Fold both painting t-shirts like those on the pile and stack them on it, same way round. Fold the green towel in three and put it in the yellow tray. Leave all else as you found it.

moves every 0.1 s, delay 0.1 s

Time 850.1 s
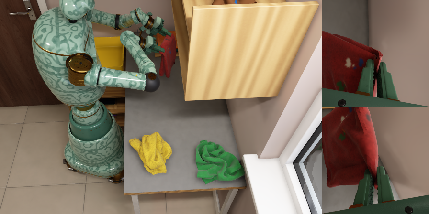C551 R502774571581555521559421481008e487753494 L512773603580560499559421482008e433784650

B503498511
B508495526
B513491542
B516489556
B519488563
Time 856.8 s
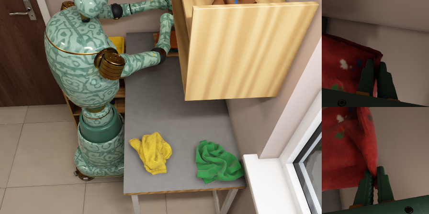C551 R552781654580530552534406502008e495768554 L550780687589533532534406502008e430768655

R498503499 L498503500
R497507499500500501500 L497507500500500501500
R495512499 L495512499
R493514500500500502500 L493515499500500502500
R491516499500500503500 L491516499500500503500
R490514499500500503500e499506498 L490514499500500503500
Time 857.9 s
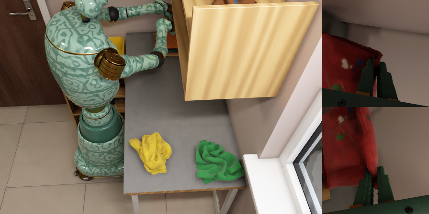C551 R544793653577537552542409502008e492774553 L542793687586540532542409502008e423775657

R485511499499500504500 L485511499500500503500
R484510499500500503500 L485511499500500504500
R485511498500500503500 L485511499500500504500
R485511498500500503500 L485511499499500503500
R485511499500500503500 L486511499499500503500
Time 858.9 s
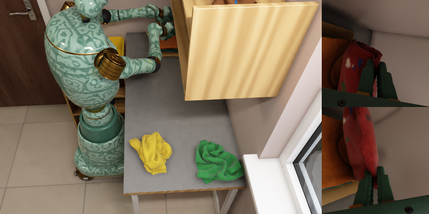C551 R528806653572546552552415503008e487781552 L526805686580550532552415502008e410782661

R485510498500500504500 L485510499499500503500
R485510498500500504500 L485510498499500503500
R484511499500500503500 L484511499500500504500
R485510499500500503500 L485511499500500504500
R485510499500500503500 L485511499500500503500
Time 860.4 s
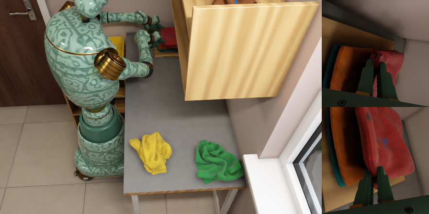C551 R504824651562559552568427504008e477790551 L502824685569565531568427503008e391786665

L496503500
R499501499500500501500 L498501500500500501500
hold
hold
hold
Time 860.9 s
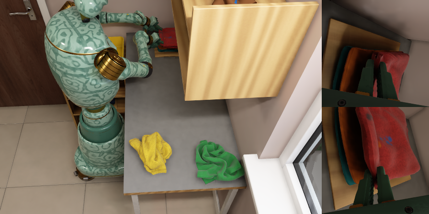C551 R502826651560561552570428503008e476790551 L500826685568567531569428503008e390786665

hold
R498500500 L499500500
R497501500 L497502499
R495503499 L495503499500500501500
R493504499500500501500 L494504499
R492504499 L493505499500500501500
R493505499 L493504499
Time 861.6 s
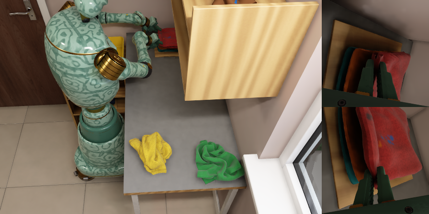C551 R500827651560561552570429503008e475790551 L498827685567567531570429503008e389786665

R495504499500500501500 L495503500
R496502500 L496502500500500501500
L497502500
hold
hold
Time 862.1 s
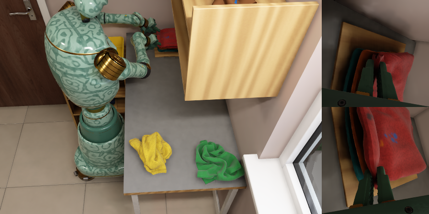C551 R497829651559562551571429503008e474791551 L496829685567568531571429503008e387786665

hold
hold
R500500499500500500516 L500499500500500500517
hold
hold
L499500499500500500497
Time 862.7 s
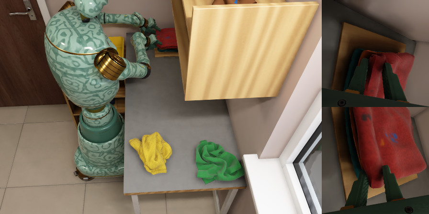C551 R497829651559562551571429503024e474791551 L496829685567568531571429503025e387786665

hold
L500499500500500500503
hold
hold
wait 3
R497499500 L497499499
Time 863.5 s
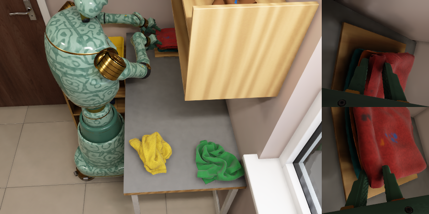C551 R497829651559562551571429503024e474791551 L496829685567568531571429503024e387786665

R494498500 L494499499
R490497499 L490498499
R488497499 L489496499
R488496499 L488496499
R488496498 L488496498500500501500e489500501
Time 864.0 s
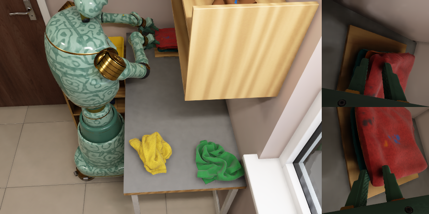C551 R493828651559562551571429503024e473792551 L491828685567568531571429503024e383785666

R488495498500500501500 L489495498
R489493498500500502500 L489493498500500502500
R490492497500500502500 L490492497
R491493497e503497500 L491493497500500501500
R492494497500500501500 L493494497500500501500
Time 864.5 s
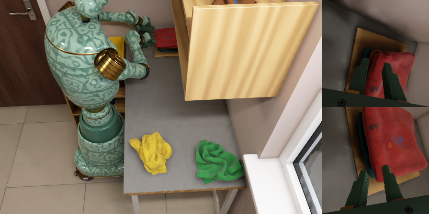C551 R487825650558563552572431504024e472792551 L485825683565569531572431503024e378784668

R495495498 L495495498
R497497499 L497497499
hold
hold
hold
R500493499500500501516 L500492499500500501515
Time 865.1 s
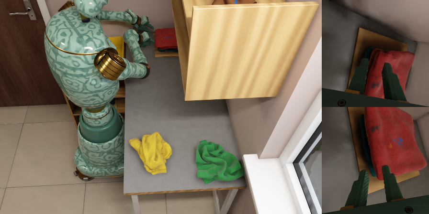C551 R485824649557564551573432504024e473791551 L484823683565570531573431503024e376783668

R500484498 L500484498
R501475497499501500500 L501475497
R502470496499501500500 L502470495499500501500
R502467495499501501500 L503466495499501501500
R504467494e516485504 L503466494499501501500
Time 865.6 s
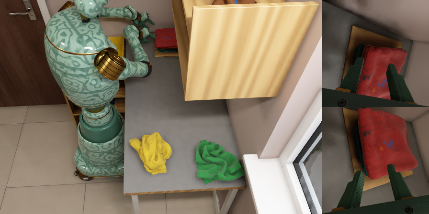C551 R486814648557564551573432504040e476789552 L484814682564571531574432504039e377779671

R504466494499500501500e517483504 L504466493
R505467493499500502500e516484504 L505467492499500502500
R506467492499501502500e516484503 L507467492
R508468491499501502500e516483502 L508468491499501502500
R510469490499501502500e517482500 L509469490499501502500
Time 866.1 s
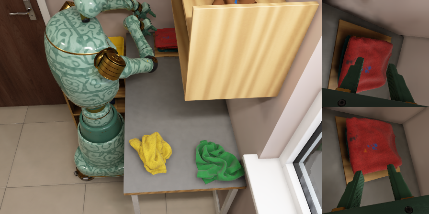C551 R488796645556567550575434504040e485781554 L486796678562573529575434504039e383774674

R511469489499501502500e513487499 L511469489499500503500
R512470489499501503500e509491499 L512471488500500503500
R512472489 L512472488
R510478490500500501500e509492498 L510476490500500501500
R508484492500500501500e503498499 L508483492499500501500
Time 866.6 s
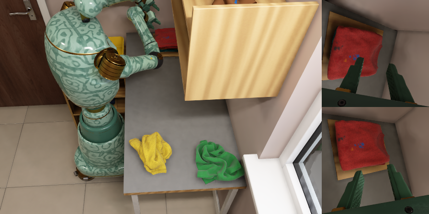C551 R494780639553570548578438504040e491774553 L492780672559575528578437504039e395768675

R504491496 L504491496
L501497499
hold
hold
R504504493499502502500 L497502495499499502500
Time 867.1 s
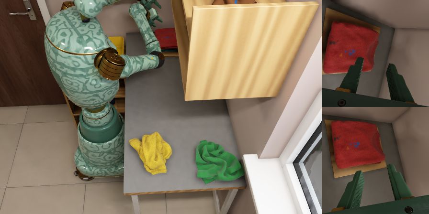C551 R496776637552570548579438504040e492773553 L494776670559576527579438504039e400765675

R509508487498504505500 L493506491497498503500
R515512480497506508500 L489509485496497505500
R517515475496508510500 L486512479494496506500
R518517473496509511500 L485513476493495506500
R517517475496508511500 L486514475493495507500
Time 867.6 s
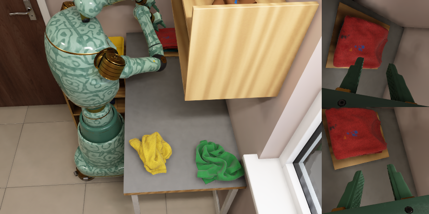C551 R502781629548577541585447499040e496775548 L490780664552582525582444511039e400765675

R516518476495508512500 L486515474493495507500
R515517477495509511500 L487515473493495507500
R514516478495509511500 L488515472493495507500
R512516480496508511500e501508490 L489516471493495507500
R510516482496508511500e499508492 L489516470493494507500
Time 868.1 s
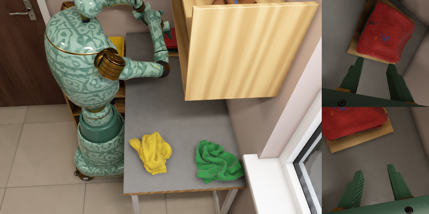C551 R510790616536589528593466489040e500778540 L483788650540590518586457526039e402764675

R509517483495508510500 L489516469493494507500
R509516484495506508500 L490516468494492507500
R508516485495505507500 L491518467494489507500
R507516486495504507500 L492518465494488507500
R507516486495504507500 L492518464495489507500
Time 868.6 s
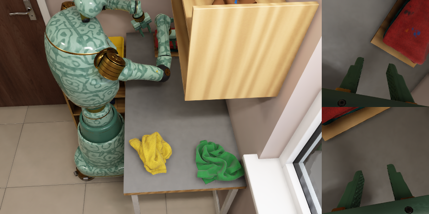C551 R515799608522596517596481479040e500781535 L477797634526596512586472543039e409764672

R506516487495505507500 L492518462495489507500e522504486
R506515488496505507500 L493518461494488507500
R505514489496504507500 L494518461494489507500
R504514490496504506500 L494518461495490506500
R503514492496504506500 L495518462495490506500
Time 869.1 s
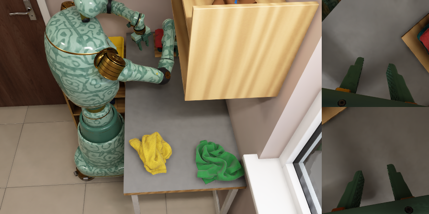C551 R519808601510599507596492472040e500783532 L473807614510599507577488562039e421765664

R502514493496503506500 L495518462495490506500
R500510495496503505500 L496514469496492504500e514511482
R500507497497502503500e496503503 L498510477497494503500e509510486
R500503499499501502500 L499505488
L499501496
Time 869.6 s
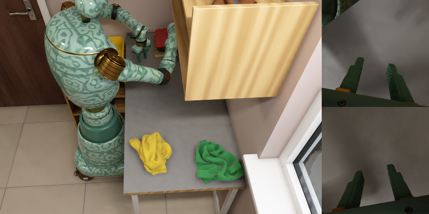C551 R520815598501600500594499467040e499784533 L471816596500600501567499575039e430769655

hold
hold
hold
hold
B499499500
B497496499
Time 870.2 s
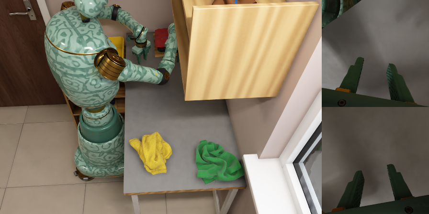C551 R520815598500600500594500467040e499784533 L471816595500600500566500575039e430770655

R499499499 B494491496
B491486494
B488482492
B485478490
B481473488
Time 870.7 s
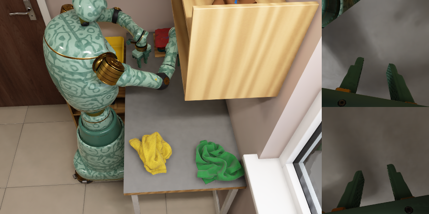C551 R521815587500600500594500465040e498784525 L472816586500600500568500573039e431770647

B479469486
B477467485
B474464484
B472461483
B471458481
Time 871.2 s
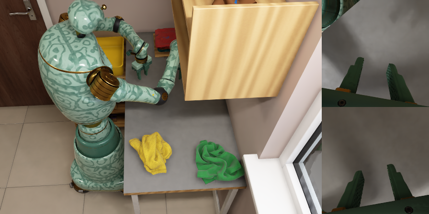C551 R521815559500600500592500460040e496784499 L473816561500600500572500570039e436770625

B470457480
B469457480
B468455480
B469455480
B469455480
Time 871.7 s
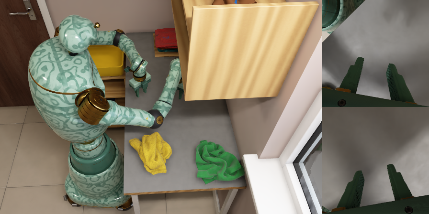C551 R520815521500600500588500453040e490784464 L471816526500600500577500564039e439770594

B470457481
B471459481
B471460482
B473462483
B476465484
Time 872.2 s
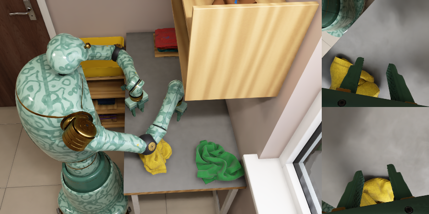C551 R516815485500600500585500447040e483784430 L468816494500600500581500559039e441770563

B478469486
B481473488
B484476489
B486480491
B489485493
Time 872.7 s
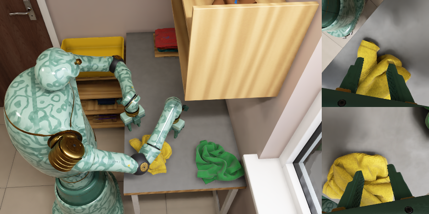C551 R512815461500600500582500443040e476784406 L465816472500600500584500555039e441770541

B493490496
B497495498
hold
hold
hold
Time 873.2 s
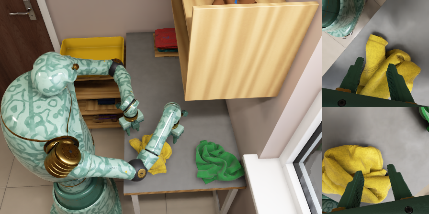C551 R511815456500600500582500442040e473784399 L464816467500600500584500554039e441770535

hold
hold
hold
R501499497500502500500 L501501495500501500492
R504499494500505500500 L503503490
R506499491500509500500 L506505484500502500500
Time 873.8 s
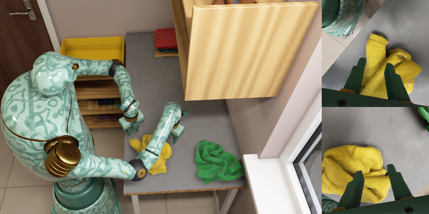C551 R512815455500600500580500440040e473784399 L464816466500600500585500553031e441770534

R508499489500512500500 L508507480500502500500
R509499487500513500500 L508508479500502500500
R509499486500514500500 L508509479500503500500
R509498485500515500500 L508510479500503499500e502511477
R509498484500516499500 L508510480500503499500
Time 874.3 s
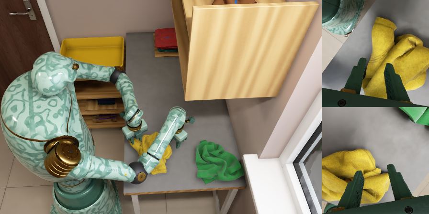C551 R516814448499600500564501423040e474785396 L468821455499600500587500549031e444772524

R509498483499517499500 L507510483500503499500
R508498483499518500500 L506511486500503500500
R507498484500518500500 L505511489499502500500
R506498485500518500500 L504509491
R505498485500518500500 L504508493
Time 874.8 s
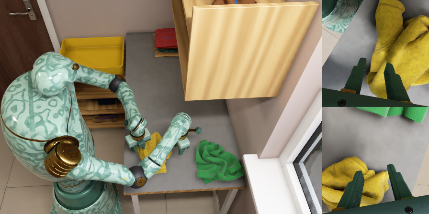C551 R521813439500600500536501407040e474785392 L472827447499600500589501545031e444777514

R505498484500518500500 L504509494
R505499484499518500500 L503510496
R505498486499518500500 L502510497
R504497487499518500500 L501512498
R504497487500518500500 L500515498
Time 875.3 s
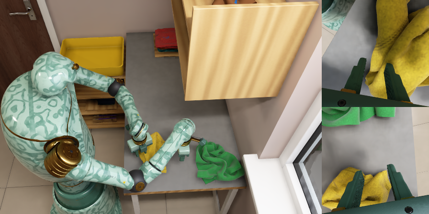C551 R524813431500600500503500400040e474786388 L474832444500600500589500545031e443780510

R504497487500518500500 L499519499
R503497488500517500500 L500521500
R502497491500514499500 L499518501
R501498494500510500500 L499513501
L499508500
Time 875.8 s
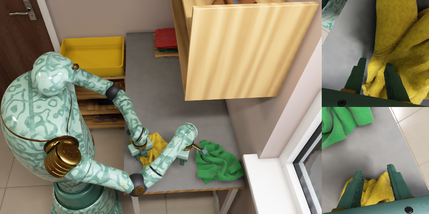C551 R525811425500600500473501404040e474785383 L474842444500600500589500545031e440784508

hold
L500501500500500500500
R500499500
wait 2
L499497500
L499493500
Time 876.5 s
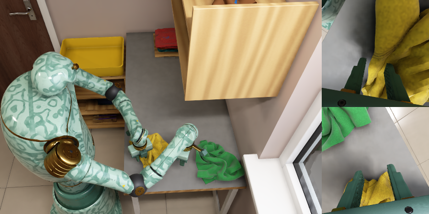C551 R525811425500600500471500404040e474785383 L474843444500600500589500545031e439785508

L499489501
L498485502
L495487506e500498508
L493491511
L492495514
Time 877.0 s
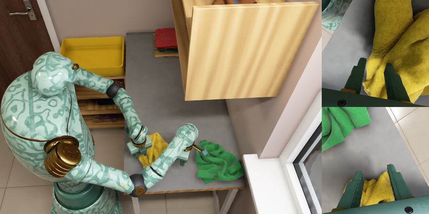C551 R526811425500600500471500404040e474785383 L473837445500600500589500545031e440783511

L493497514
L494502512
L496508509
L498513506
L499515503
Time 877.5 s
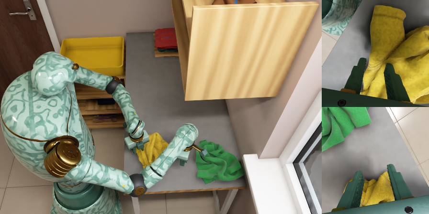C551 R525811425500600500471500404040e474785383 L470837452500600500589500545031e438784518

L499513501
L500509500
L500505500
hold
hold
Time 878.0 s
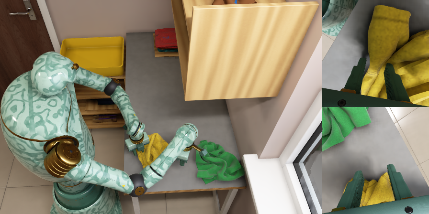C551 R525811425500600500471500404040e474785383 L470843453500600500589500545031e436787517

hold
L499502500500500501496
hold
L499502500500500500496
hold
L498502500500500501496
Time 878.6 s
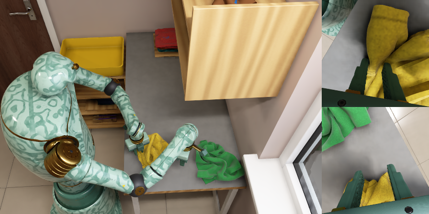C551 R525811425500600500471500404040e474785383 L470843453501600500589499545024e436787517

hold
L499502499500500501496
hold
L498501499500500501496
hold
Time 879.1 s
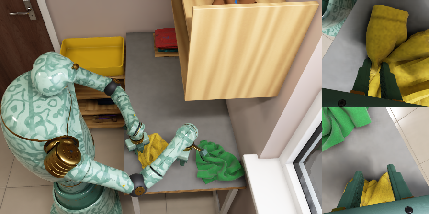C551 R525811425500600500471500404040e474785383 L470843453501600501589499545013e436787517

L498502500499500500497
hold
L499502500500500501497
hold
L499501499500500501497
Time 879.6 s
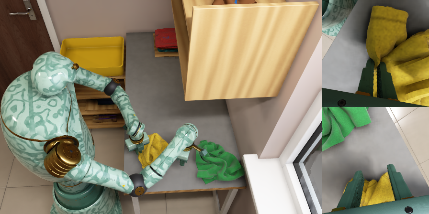C551 R525811425500600500471500404040e474785383 L470843453501600500589499545007e436787517

hold
hold
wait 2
L498502500500500500506
hold
hold
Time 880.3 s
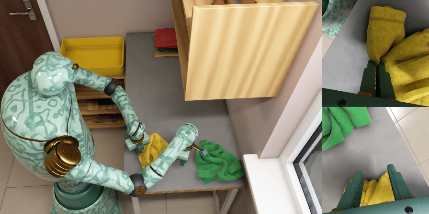C551 R525811425500600500471500404040e474785383 L470843453501600500589499545004e436787517

hold
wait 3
L499493500500500501490
L500483500
L501471502
L502462503
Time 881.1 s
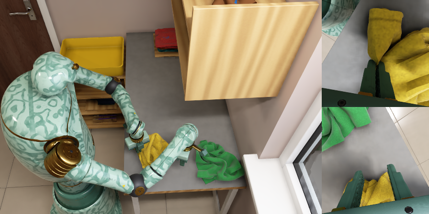C551 R525811425500600500471500404040e474785383 L470838453500600500589500545003e438785518

L503459504
L504458504500500500500e513476508
L505458505498500498500
L506458506496500495500
L506459508496500494500
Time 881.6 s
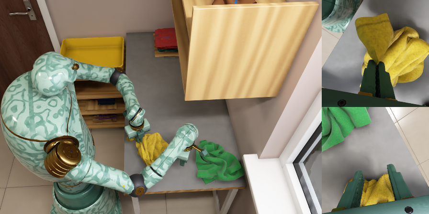C551 R526811425500600500471500404040e474785383 L472816456503600498589498545003e444773523

L506459509496500494500
L507460511496500494500e501481516
L508461512496500493500e500483515
L508461512496500493500e499481516
L507461513496500493500e498480517
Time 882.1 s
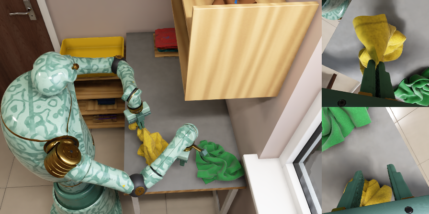C551 R525811425500600500471500404040e474785383 L476795461516598490588491546003e446762532

L507461514495500491500e495484519
L506462514494500490500e493489519
L506462515493500488500e491493519
L507462515492500487500e488497519
L507462516492500486500e487500519
